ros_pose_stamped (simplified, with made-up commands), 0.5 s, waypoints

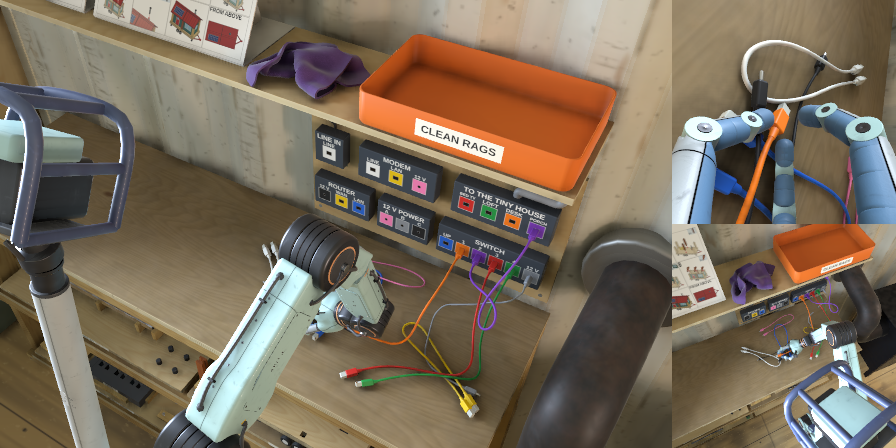R 468 127 30, 17 78 -61, 94 7 34, 27, tips 0 -19 145, 20 12 147, -19 12 146. Base. Camera -358 -457 1298, 61 37 -70, 52 -86 0
pose: {position: {x: 0.4685, y: 0.1273, z: 0.0298}, orientation: {x: -0.556, y: -0.704, z: -0.398, w: 0.195}}
gripper: {position: 0.0268}
thumb: {thumb_x: 0.0000, thumb_y: -0.0185, thumb_z: 0.1452}
index: {index_x: 0.0200, index_y: 0.0115, index_z: 0.1467}
middle: {middle_x: -0.0194, middle_y: 0.0117, middle_z: 0.1464}
base: {forward: 0.0000, left: 0.0000, turn_left: 0.000}

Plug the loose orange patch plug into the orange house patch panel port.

pose: {position: {x: 0.4694, y: 0.1290, z: 0.0223}, orientation: {x: -0.556, y: -0.704, z: -0.397, w: 0.194}}
gripper: {position: 0.0309}
thumb: {thumb_x: 0.0000, thumb_y: -0.0253, thumb_z: 0.1471}
index: {index_x: 0.0202, index_y: 0.0111, index_z: 0.1466}
middle: {middle_x: -0.0199, middle_y: 0.0111, middle_z: 0.1472}
